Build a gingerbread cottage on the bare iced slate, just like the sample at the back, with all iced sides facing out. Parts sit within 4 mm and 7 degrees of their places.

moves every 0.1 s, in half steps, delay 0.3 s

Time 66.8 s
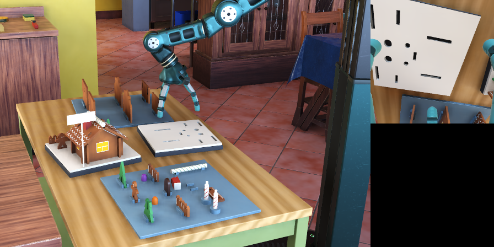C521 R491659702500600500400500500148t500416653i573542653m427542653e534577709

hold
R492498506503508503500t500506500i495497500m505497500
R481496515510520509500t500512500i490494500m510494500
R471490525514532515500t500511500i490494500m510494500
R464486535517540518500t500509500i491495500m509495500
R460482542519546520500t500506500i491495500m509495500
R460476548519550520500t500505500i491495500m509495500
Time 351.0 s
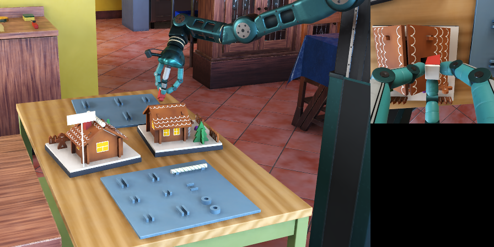C521 R484649720480598493518511598018t500482652i517510652m488507650e554589706

R502496501
R502476501
R500458500
R500454500
R500462500
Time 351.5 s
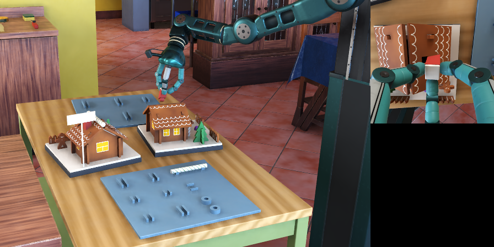C521 R484649720480598492519512598018t500482652i517510652m488507650e555590706

R500478500
hold
hold
hold
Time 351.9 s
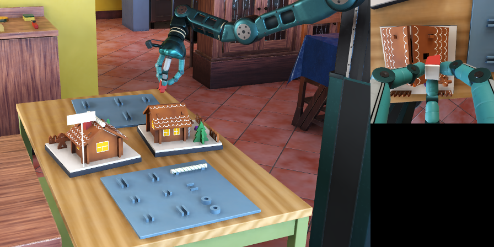C521 R484640720480598492519511598018t500482652i517510652m488507650e555590706

B499500499
B490500489
B476501472
B462501456
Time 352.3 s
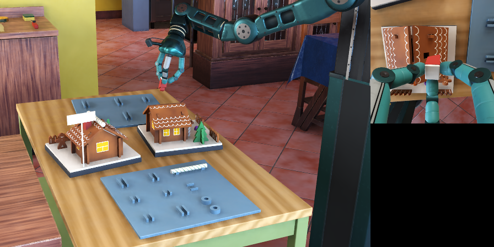C521 R484639720480598492519512598018t500482652i517510652m488507650e555590706

R510494514 B456502451
B459502453
B471501466
B488500485
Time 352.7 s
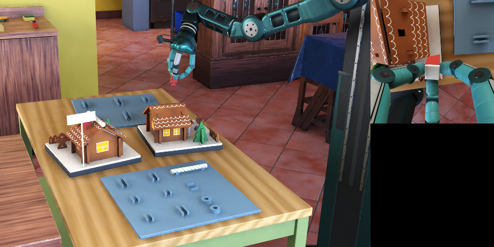C521 R497640741480598495528511595018t500482652i517510652m488507650e564590718

R486504483 B503500489
R486506485 B513500477
R494504498 B520500459
B525499445
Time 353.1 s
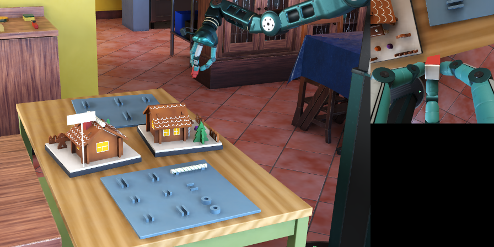C521 R513639761478598495536512592018t500482652i517510652m488507650e579590734

B527499437
B528499436
B527499440
B522499449
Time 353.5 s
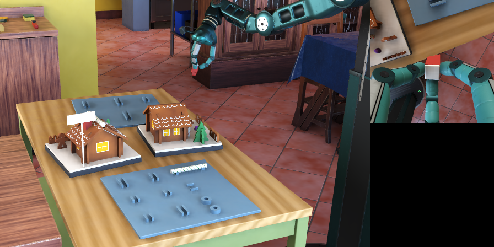C521 R515639774479598499548511587018t500482652i517510652m488507650e577590737

B516499465
B508500483
R504496501
R503496497
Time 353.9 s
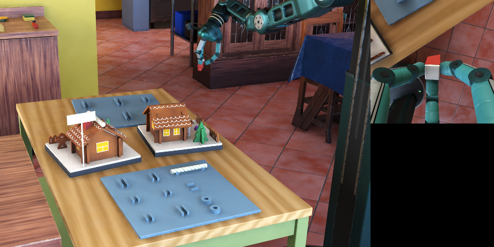C521 R520640790479598502562511578018t500482652i517510652m488507650e576590745

R501498496
hold
hold
hold
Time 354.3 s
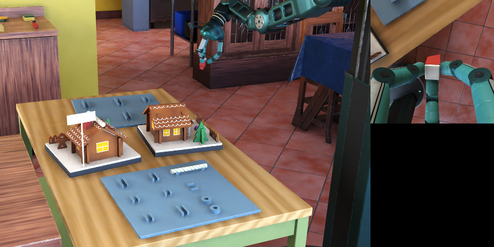C521 R522639792479598503563512576018t500482652i517510652m488507650e576590746

hold
hold
hold
R487502475501496498500
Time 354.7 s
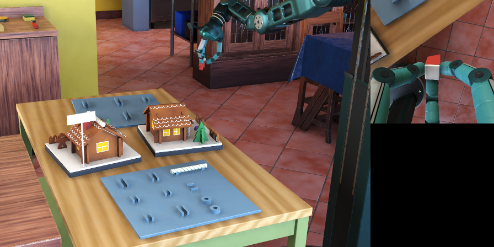C521 R521639792479598503563511577018t500482652i517510652m488507650e576590746

R474506450499492498500
R462512426499488496500
R454512413498484493500
R452512406498480493500
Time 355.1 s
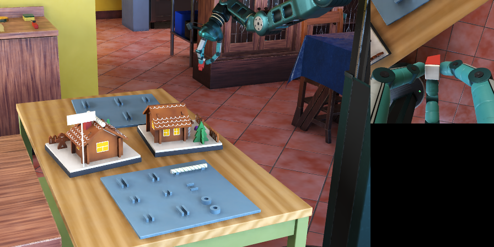C521 R519640788480598502562511578018t500482652i517510652m488507650e575592745

R452512406498480493500
R452512406496478493500
R449512407496478493500
R450512405496478493500
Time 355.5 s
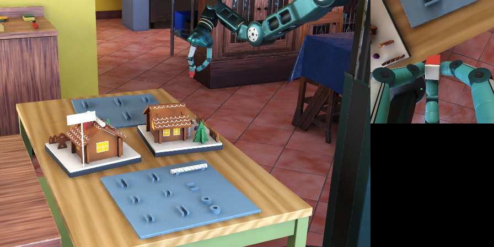C521 R509642769484599499552509585018t500482652i517510652m488507650e569599735

R452512406498478493500
R452512406498478493500
R451512408498480493500
R452510410497482495500
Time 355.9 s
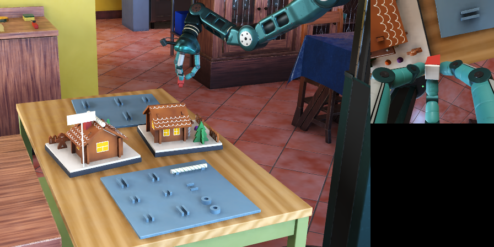C521 R499645748491599495538509592018t500482652i517510652m488507650e561601726

R455510415497484495500
R466508433497488497500
R476506455498492499500
R488502479
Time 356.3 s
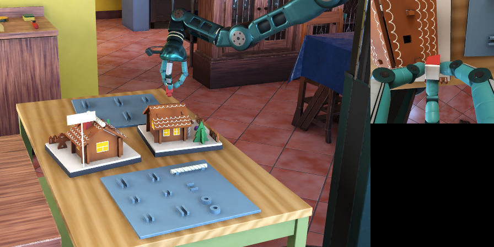C521 R488648728497600492524508597018t500482652i517510652m488507650e552598717

R497500495
hold
hold
R504506495504504507500
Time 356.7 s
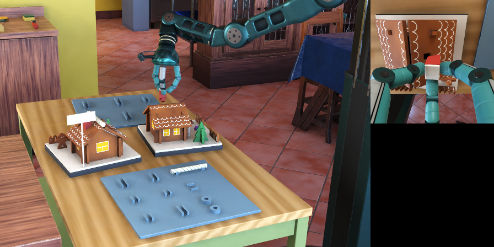C521 R483649720498600491519509598018t500482652i517510652m488507650e547595712

R509514490509508513500
R510518486508508515500
R507514490509506513500
R506510494506504508500
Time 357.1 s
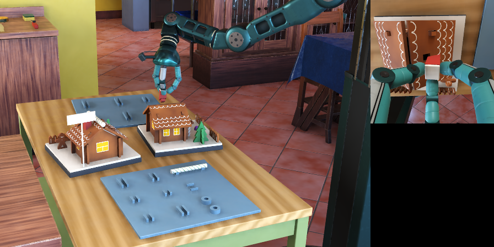C521 R484650719494600493521508598018t500482652i517510652m488507650e548598711

R503506497
R503504497
hold
R504500499
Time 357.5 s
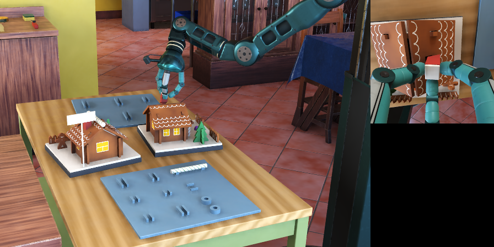C521 R485653717486599499524504597018t500482652i517510652m488507650e555609707

R504500499
R503498497499500498500
R500498494497498495500
R492500498491492487500t500504498i495496498
